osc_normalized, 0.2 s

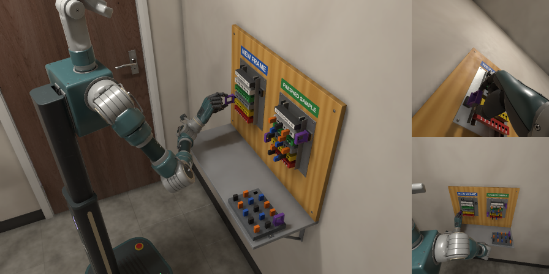R 581 -86 1111, 97 -23 1, -1 0 100, 19, tips 15 24 124, 15 72 125, 6 45 62, -10 43 56, -22 42 51. Base. Camera -281 -1131 1974, 46 64 -62, 80 -60 -3

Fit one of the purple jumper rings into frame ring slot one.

[0.016, -0.009, -0.009, -0.009, -0.008, -0.014, 0.92, 0.000, 0.000, 0.000, 0.000, 0.000, 0.000, 0.000, 0.000, 0.000, 0.000, 0.000, 0.000, 0.000, 0.000, 0.000, 0.000, 0.000, 0.000]
